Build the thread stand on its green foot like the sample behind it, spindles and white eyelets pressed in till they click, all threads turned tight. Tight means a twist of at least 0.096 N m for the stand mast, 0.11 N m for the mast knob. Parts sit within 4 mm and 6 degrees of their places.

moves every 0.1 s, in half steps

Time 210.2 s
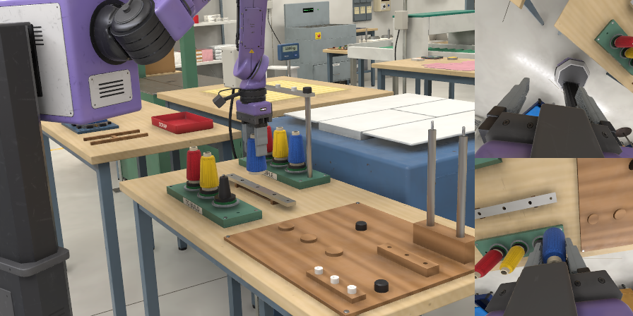C515 R502595629501600501548500412045e505472579 L380546689500600500581500441094e301507667

R366480535
R387496530e442486552
R414510521
R448514512
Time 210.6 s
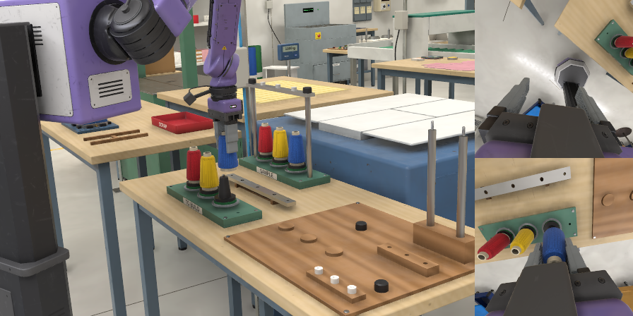C515 R486594634501600500548500412045e494469587 L380546690500600500581500441094e301507667

hold
hold
hold
hold
hold
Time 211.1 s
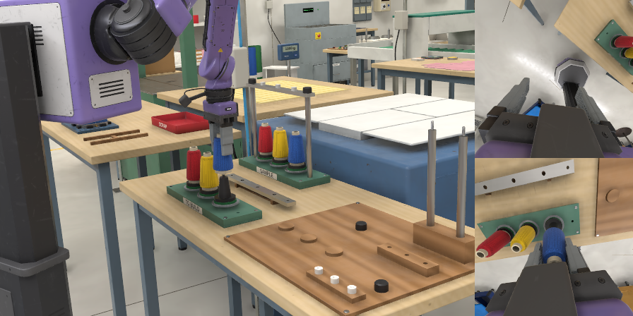C515 R484595634500600500548500412045e493469590 L380546689500600500581500441094e301507667

R500500500
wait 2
R500520500
R500540500
R500566500
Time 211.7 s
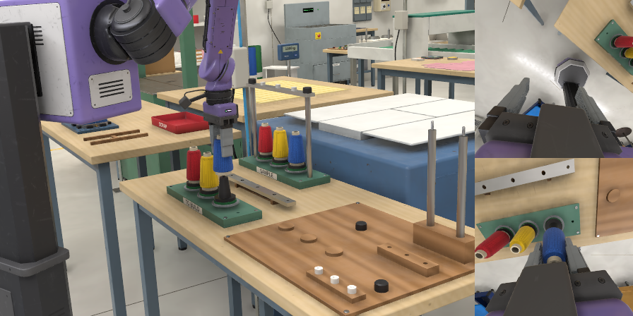C515 R484597634500600500548500412045e493471591 L380546689500600500581500441094e301507667

R500582500
R500580500
R499568498
R499544498
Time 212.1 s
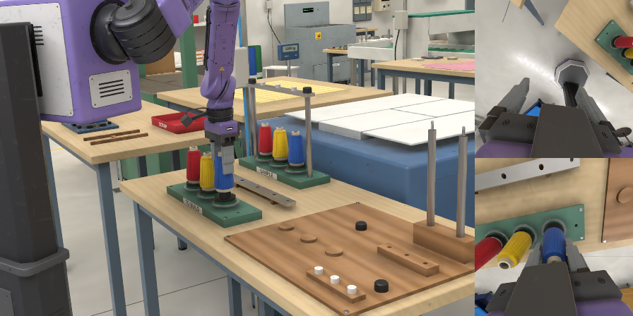C515 R484608634500600500548500412045e491478598 L380546690500600500581500441094e301507667

hold
hold
hold
hold
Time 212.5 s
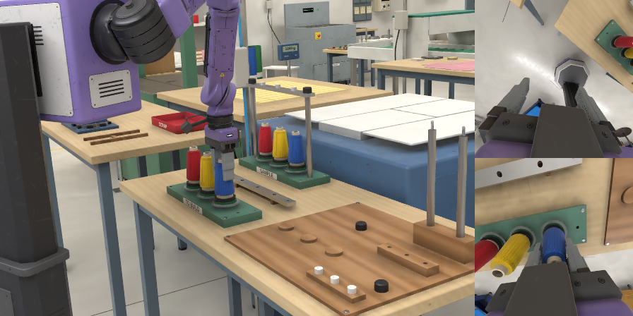C515 R484611634500600500548500412045e491480600 L380546689500600500581500441094e301507667

hold
R500500500500500500514
hold
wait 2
R500484500
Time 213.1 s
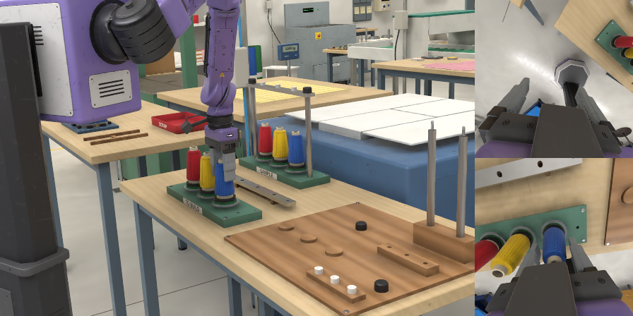C515 R484611634500600500548500412059e491480600 L380546689500600500581500441094e301507667

R500456500e513470471
R500426500500498500500e516452453
R502408499500494500500
R517404486500486500500
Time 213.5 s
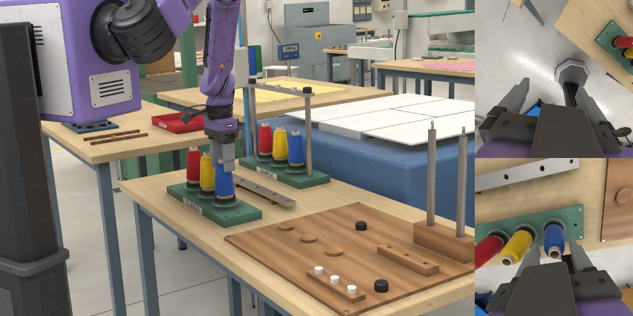C515 R484604634500600501549500413059e492475595 L380546690500600500581500441094e301507667

R542406469498476501500
R571414445498468501500
R594422429498466501500
R610432416500466500500e566476353
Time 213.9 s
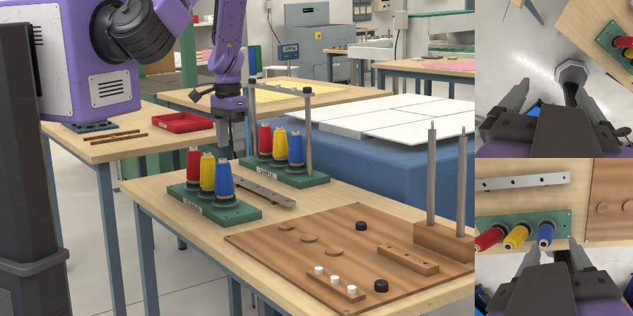C515 R491590628500600500560500420059e499467580 L380546690500600500581500441094e300507667

R616438411500470500500e561488347
R619444406499472498474e554498345
R621448404499476498500e543506347
R622452403499476498500e531514351
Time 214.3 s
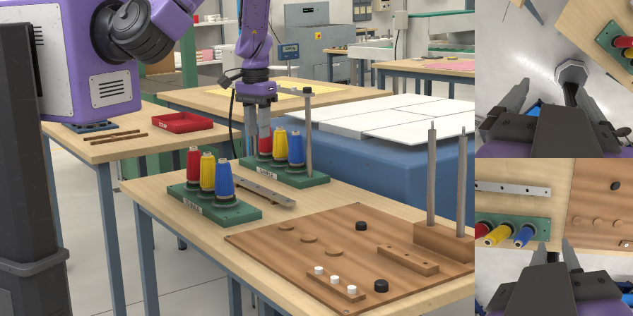C515 R509581615500600501571501430033e508465557 L380546689500600500581500441094e301507667

R622456403497478500500e522520359
R622458403498478501500e511526367
R624460402497480500500e504530378
R625460401497480500500e498532390
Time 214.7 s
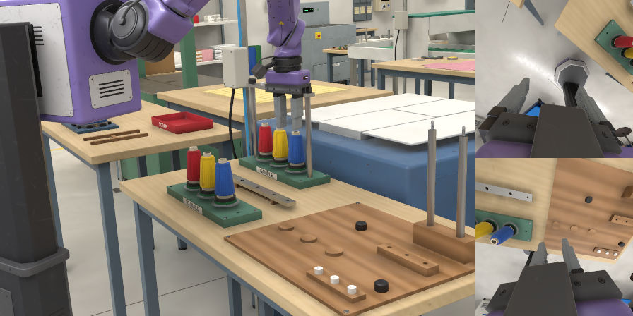C515 R527574601500600501579501438033e511469536 L380546689500600500581500441094e300507667

R625462401499480498500e494524410
R625464401497480500500e481492454
R627466399499480498500e474470490
R630466400499480498500e475464510
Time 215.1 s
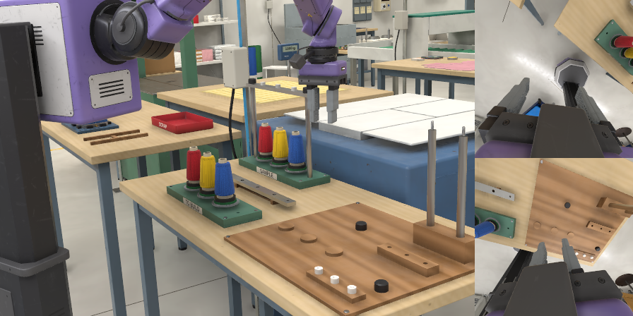C515 R545569587499600500585501447033e509470525 L380546689500600500581500441094e300507667

R631464401499480498500e485478510
R631466401499480498500e498494507
R630470400499480498500e507504512
R628474398499478498500e515510521
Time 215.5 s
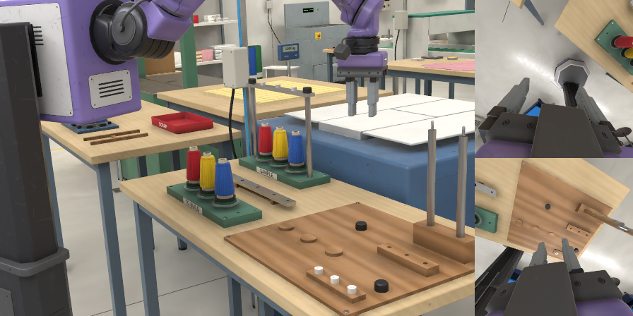C515 R564564573499600500590501456033e508468526 L380546690500600500581500441094e300507667

R628476398499478498500e522516531
R628476401499476498500e533532528
R629480402499474498500
R629488405502470499500
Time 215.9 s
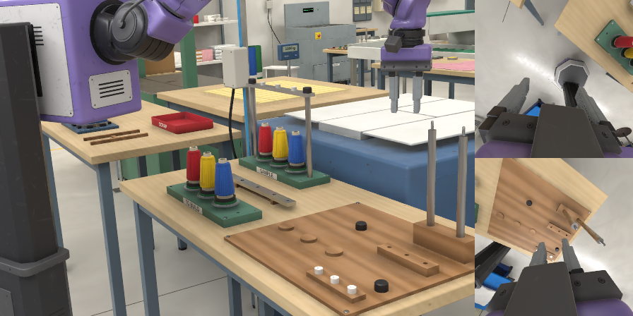C515 R583561558499600500594501467033e512472530 L380546690500600500581500441094e301507667

R628500404502464499500
R611512412500464500500
R583524430499466498500
R549524455499474498500
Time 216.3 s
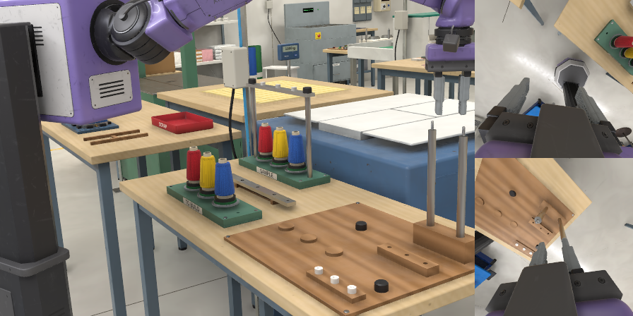C515 R600561546499600500599501484033e520487532 L380546689500600500581500441094e300507667

R524518475
hold
hold
hold
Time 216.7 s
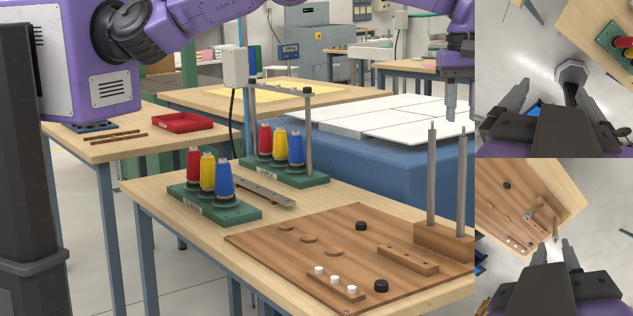C515 R603563543500600500600500491033e522491532 L380546689500600500581500441094e301507667

hold
hold
hold
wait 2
R503514500500498500500
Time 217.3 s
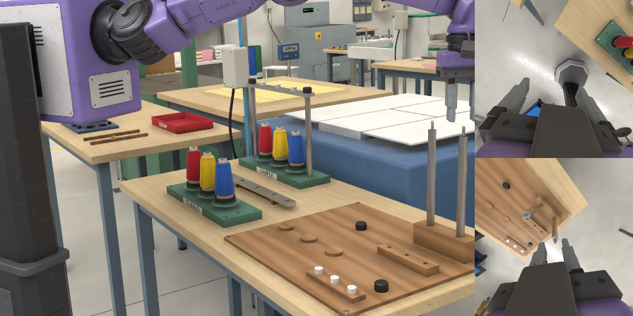C515 R603563543500600500600500491033e522491532 L380546689500600500581500441094e301507667

R504530499
R504554499
R502574499
R502592499
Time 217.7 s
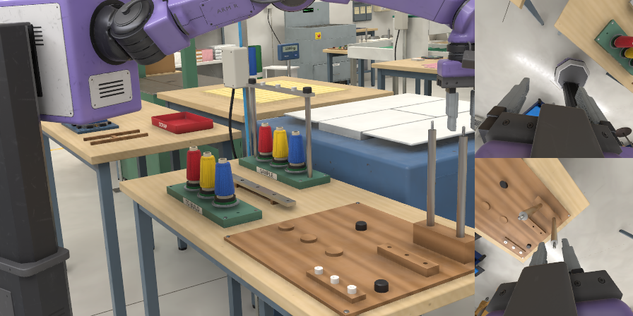C515 R604569543500600500600500492033e523494533 L380546689500600500581500441094e301507667

R500598500
R500588500
R500568500
R499542498
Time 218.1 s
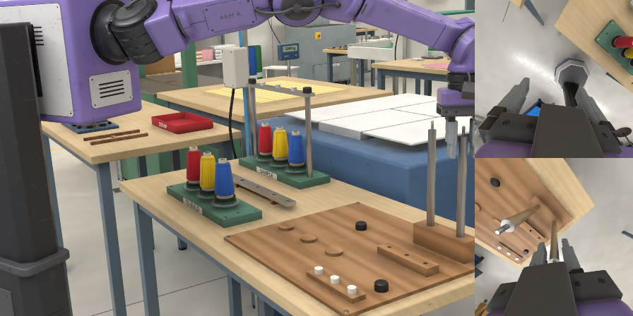C515 R604583543499600500600501492033e525501535 L380546689500600500581500441094e301507667

hold
hold
R500502500500500500467
hold
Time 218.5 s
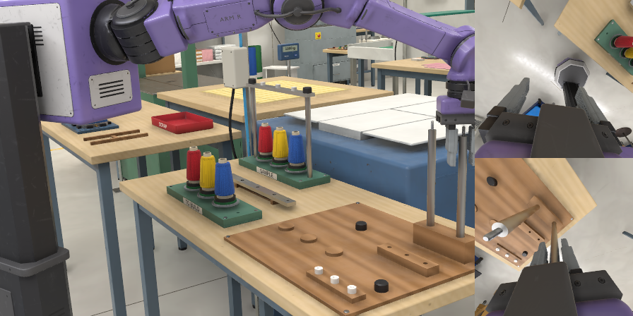C515 R604585542500600500600500492016e525502535 L380546689500600500581500441094e301507667

hold
hold
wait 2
R500470500
R500442500
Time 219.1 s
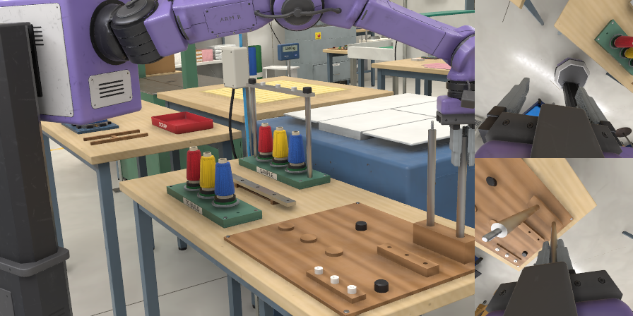C515 R604585542500600500600500492016e525502536 L380546689500600500581500441094e301507667

R500418500500496500500
R496410501500488500500
R484420505500474500500
R470432514500462500500
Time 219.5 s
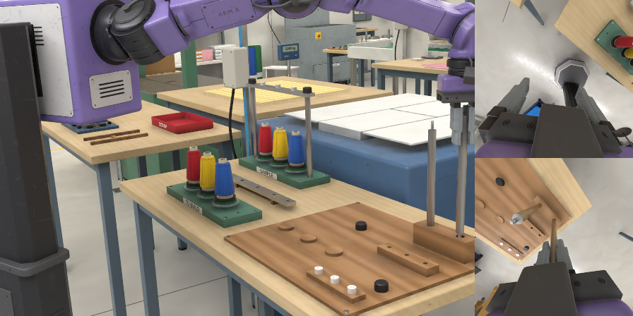C515 R604573543500600500600500496016e523496533 L380546689500600500581500441094e301507667

R452446524500452500500
R433452534500448500500
R412456551500444500500
R394458563500444500500e443400477
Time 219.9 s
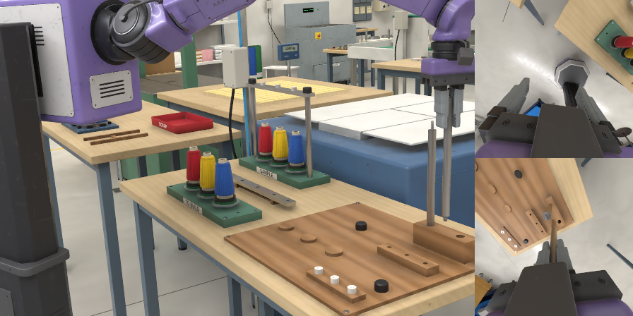C515 R596566547500600500598500521016e518485527 L380546689500600500581500441094e301507667

R384462579500444500500e439390508
R377466590501448502500e438384541
R377470600501450502500e437390565
R379474608501452502500e437400585
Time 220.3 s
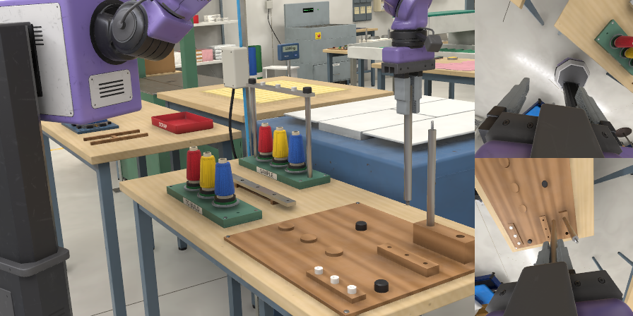C515 R579561559501600500588499547016e509469529 L380546689500600500581500441094e301507667

R384480615498454501500e441418586
R390484621498456501500e449438577
R395486627498460501500e459456564
R401488632501460502500e467468558
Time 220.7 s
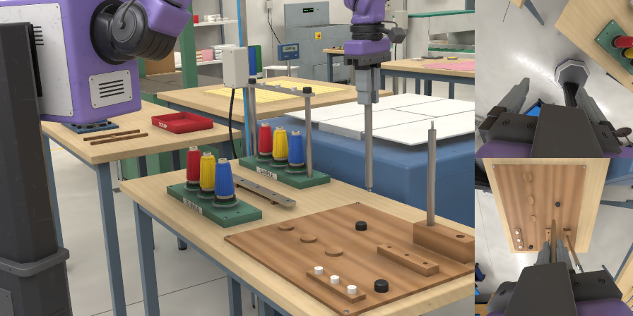C515 R563558576501600500575500566016e501458541 L380546689500600500581500441094e301507667

R405488634501462502500e474476557
R408490637501462502500e478484559
R410492640501462502500
R412494642500464500500
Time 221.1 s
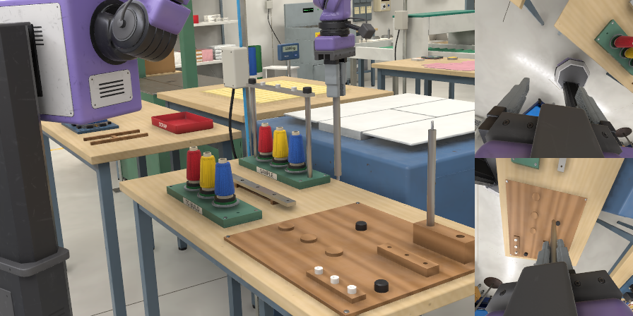C515 R549556596500600500561500579016e497454549 L380546689500600500581500441094e301507667

R413494643501464502500
R414496642501464502500
R414496642501464502500e497512572
R414498642500464500500e495516576
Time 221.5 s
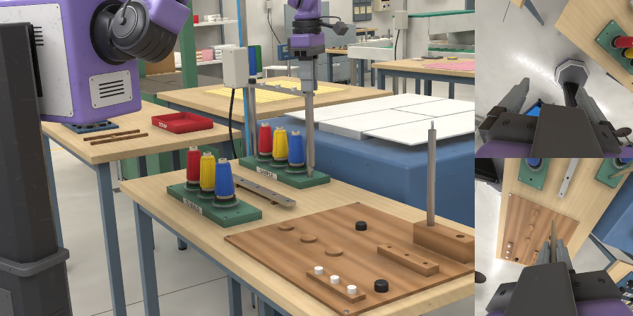C515 R537555616500600500545500589016e495455560 L380546689500600500581500441094e301507667

R412498642500464500500e493518580
R410500640501464502500e487522585
R406502638501464502500e483524586
R405504637501464502500
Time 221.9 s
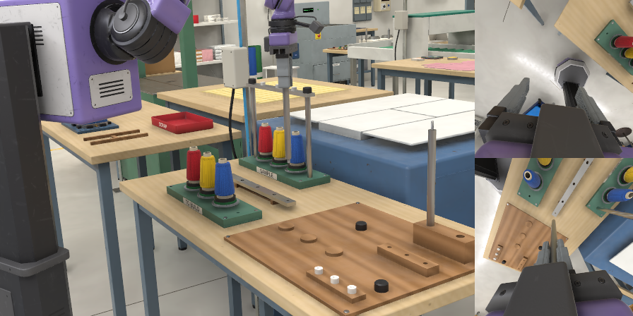C515 R524555637500600499528501596016e494457572 L380546689500600500581500441094e301507667

R401504632501462502500
R396506629503462500500
R389506624501460502500
R385508619503460500500
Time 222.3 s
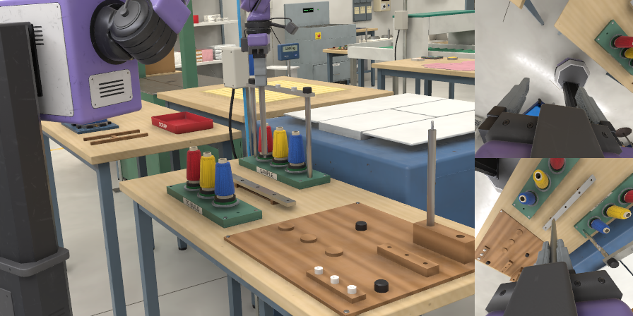C515 R509556656500600500509500600016e489462584 L380546690500600500581500441094e301507667

R379510611501458502500
R374514605501458502500
R366516596501456502500
R363520588501452502500
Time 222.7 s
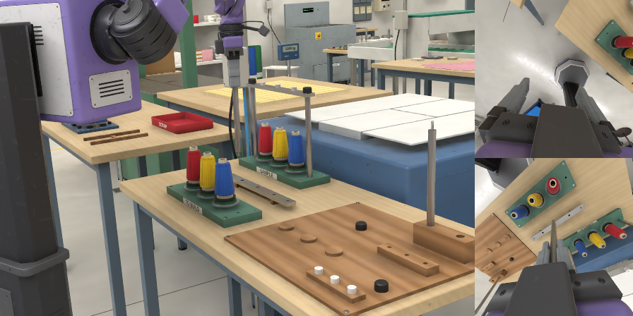C515 R491558672500600499488501599016e483469596 L380546690500600500581500441094e301507667

R359522576501450502500
R358526566501448502500
R364530554501446502500
R375534543500444500500
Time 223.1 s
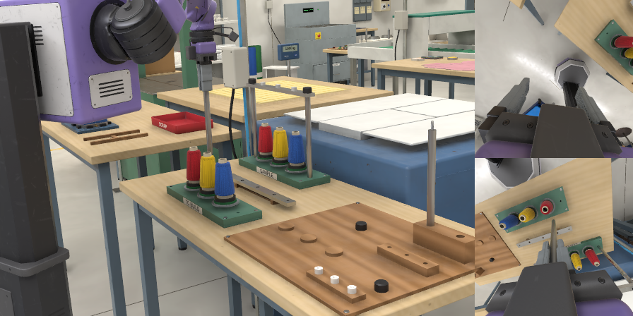C515 R470562683500600500463500593016e475475605 L380546690500600500581500441094e301507667

R395536529502444499500e471544534
R416538520500446500500
R442534511501454502500
R467528507501462502500
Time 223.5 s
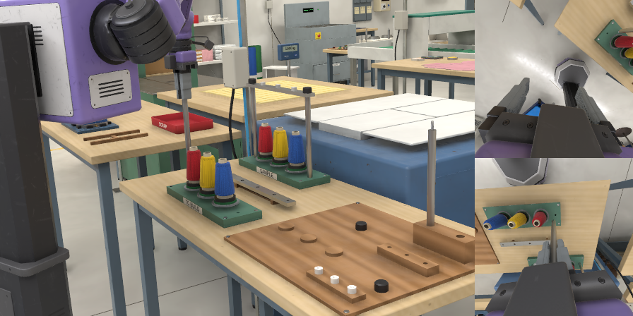C515 R456567687500600499439501579016e470482610 L380546690500600500581500441094e301507667

R484520503
hold
R497504500500494500500
hold
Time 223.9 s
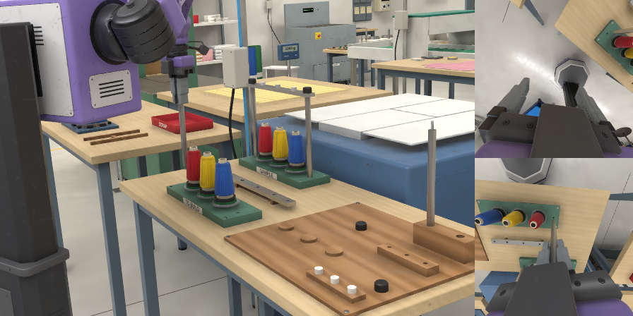C515 R454570687500600500431500572016e470484611 L380546690500600500581500441094e301507667

hold
hold
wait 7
R500520500e508516504
R498544501e515532509
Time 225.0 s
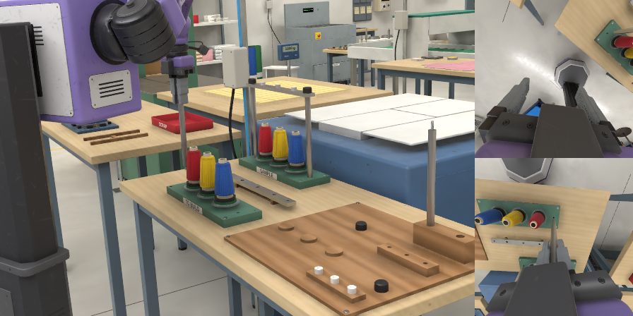C515 R454570687500600500430500572016e470484611 L380546690500600500581500441094e301507667

R498562501
R500564500
R500548500
hold
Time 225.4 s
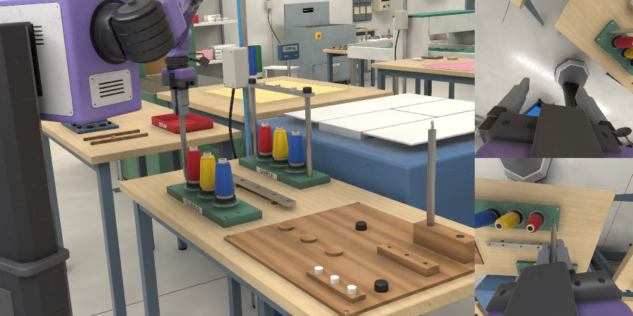C515 R454579687500600500430500572016e472490613 L380546690500600500581500441094e301507667

hold
hold
hold
hold
R502500499
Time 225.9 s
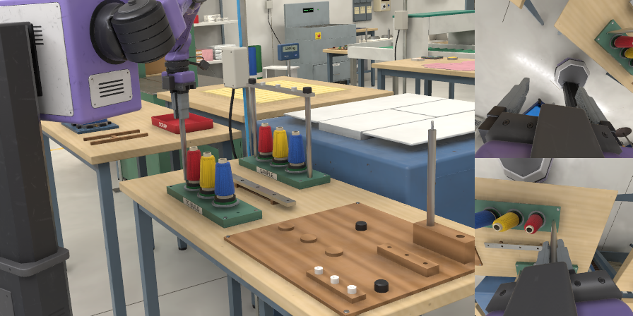C515 R454581687500600500430500572016e472491613 L380546690500600500581500441094e301507667

hold
R502504499
R500506500
R500510500
R500510500
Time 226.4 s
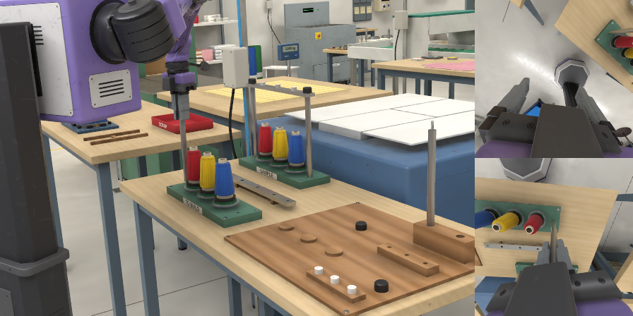C515 R454582687500600500430500572016e472492613 L380546690500600500581500441094e301507667

hold
hold
hold
hold
R499502498
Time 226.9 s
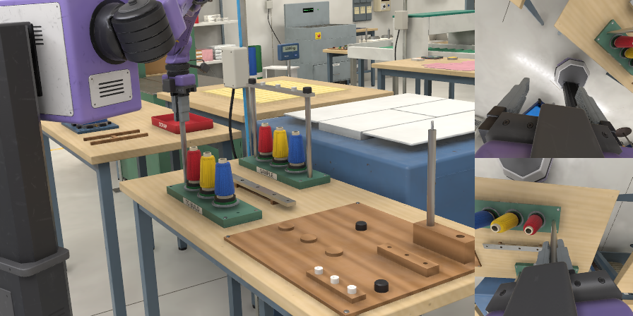C515 R454583687500600500430500572016e472492614 L380546690500600500581500441094e301507667

R499506498500508500500
R500506500500546500500e503506500
R500504500500592500500e506508501
R501502502500630500500e507508502
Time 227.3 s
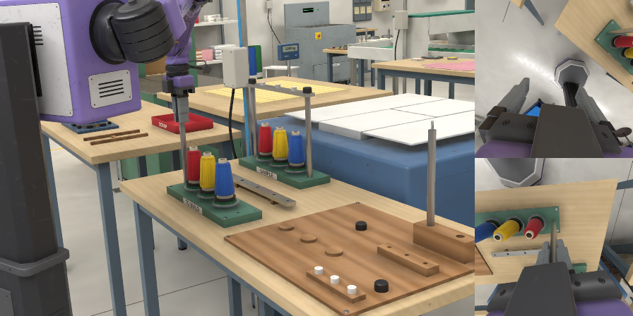C515 R454583687500600500449500586016e472492614 L380546689500600500581500441094e301507667

R501502502500652500500e503502500
R501502502500660500500e498500501
R501502502500664500500e498500501
R501502502500664500500e500502503
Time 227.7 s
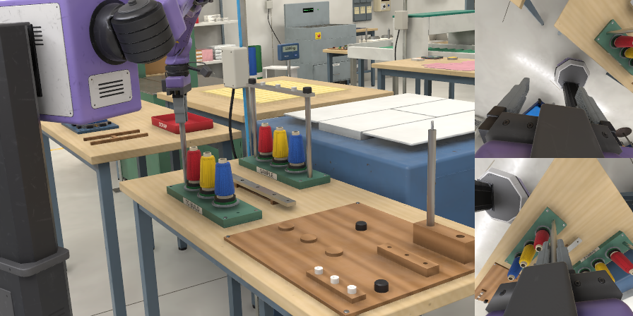C515 R454584687500600500526500597016e472492613 L380546689500600500581500441094e301507667

R500502503500666500500e500504503
R500502503500666500500e497502503
R500502503499666498500e498506501
R500502503499664498500e498506501
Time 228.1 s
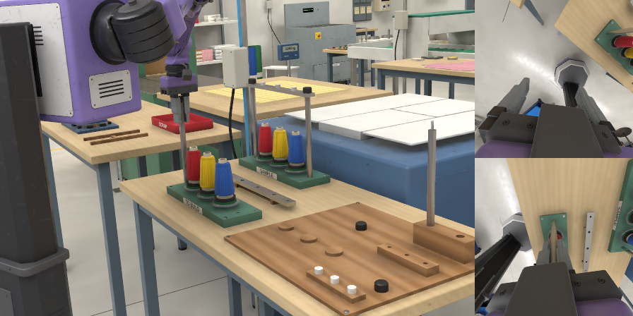C515 R454584687500600500589500546016e472492614 L380546689500600500581500441094e301507667

R501502502499664498500e498504501
R501502502500666500500e498502504
R501502502499666498500e497502503
R501502502499666498500e498502501
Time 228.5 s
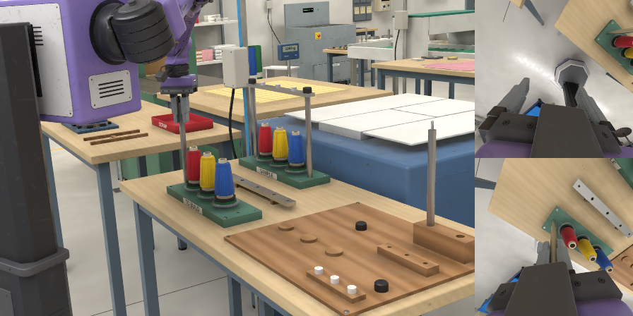C515 R454584687500600500594500465016e472492613 L380546689500600500581500441094e301507667

R503502503500666500500e498504504
R503502503500666500500e497502503
R501502502500666500500e500504503
R501502502500664500500e500502503
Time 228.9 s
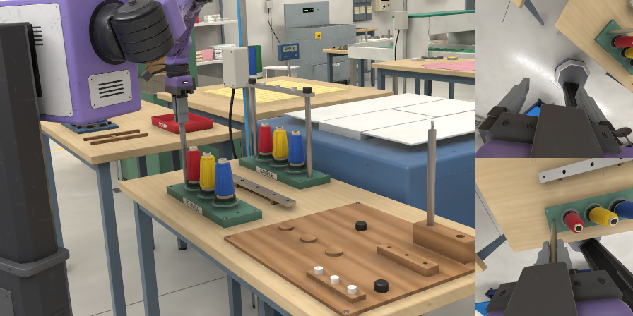C515 R454584687500600500537500407016e472492614 L380546689500600500581500441094e301507667

R501502502500664500500e495500504
R501502502500664500500
R501502502500658500500
R501502502500620500500
